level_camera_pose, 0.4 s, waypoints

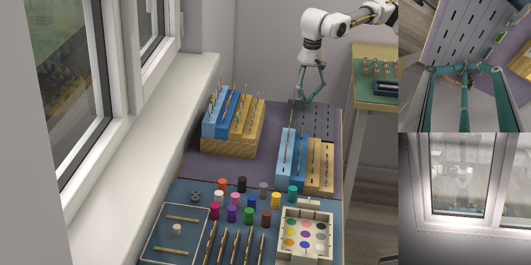R 375 894 1601, 0 100 0, -98 0 22, 10, tips 0 -11 199, 10 6 200, -11 6 200. Base. Camera 937, 0 54 84, 100 0 0
R594724650500600500402500522010t500500500i500500500m500500500 B500500500

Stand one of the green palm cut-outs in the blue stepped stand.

R594719650500600500402500522000t500501500i498498500m507497500
